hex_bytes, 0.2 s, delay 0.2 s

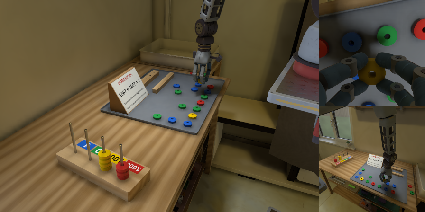R 208 501 1157, 0 100 0, -54 0 -84, 8, tips 19 -12 146, 18 13 146, -18 13 145, -18 -13 146. Base. Camera 587, 0 49 87, 100 -1 0

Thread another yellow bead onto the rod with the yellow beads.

7F6A5378A800800800FFF800800800800800800800800800800800800800800800
